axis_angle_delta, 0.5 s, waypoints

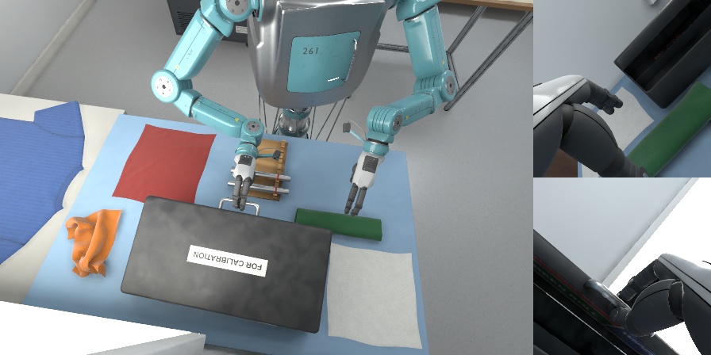R 489 -306 1000, 76 -30 -57, 53 -21 82, 0, tips 14 46 122, 20 52 124, 4 49 122. L 504 9 977, 19 -9 -98, -87 45 -21, 96, tips 15 12 123, 21 -105 125, 4 -106 125. Base. Camera 765 -314 1683, -45 12 -89, 19 98 3

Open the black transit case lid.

right position: 1.9 -0.8 5.0; rotation: 0.03 -0.02 1.00 1.8; thumb: 0.5 2.5 -1.4; index: 0.0 -2.1 -1.1; middle: 0.0 -0.6 -0.3
left position: 0.0 0.0 0.0; thumb: 0.0 0.0 0.0; index: 0.0 -0.2 0.0; middle: 0.0 0.0 0.0
base: 0.0 0.0 0.0
